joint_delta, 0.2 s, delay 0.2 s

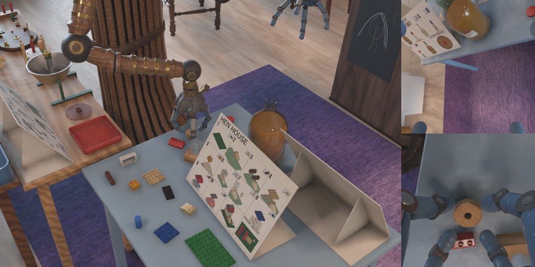R joints 88 38 -130 104 29 -79 89, 426 -234 50, -1 0 -100, 70 -71 0, 54, tips 0 -37 179, 37 0 179, 0 37 179, -37 0 179. L joints 43 13 -20 107 61 -108 15, 625 254 382, 27 -74 -61, -96 -26 -11, 195, tips 0 110 179, 110 0 179, 0 -110 179, -110 0 179. Torso joints 557. Base. Camera 1307 -1379 1257, -45 61 -65, 81 59 0

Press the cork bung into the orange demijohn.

R500493491473488527498501t500500500i500500500m500500500r500500500 B500500500
